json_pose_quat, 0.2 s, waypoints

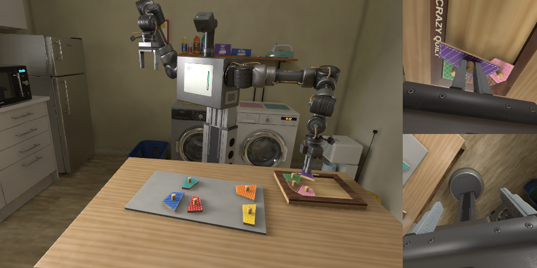R 359 -140 474, 0 0 -100, 0 -100 0, 110. L 114 657 88, 0 0 -100, 78 63 0, 14. Base. Camera 1127 900 543, -72 -62 -32, -66 75 5
{"right": {"position": [0.359, -0.140, 0.474], "rotation": [0.000, -1.000, 0.000, 0.000], "gripper": 0.110}, "left": {"position": [0.114, 0.657, 0.088], "rotation": [0.001, 0.433, 0.902, 0.001], "gripper": 0.014}, "base": [0.000, 0.000, 0.000]}

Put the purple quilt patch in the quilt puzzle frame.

{"right": {"position": [0.360, -0.140, 0.473], "rotation": [0.000, -1.000, -0.001, 0.000]}, "left": {"position": [0.111, 0.659, 0.083], "rotation": [0.000, 0.433, 0.902, 0.001], "gripper": 0.000}}
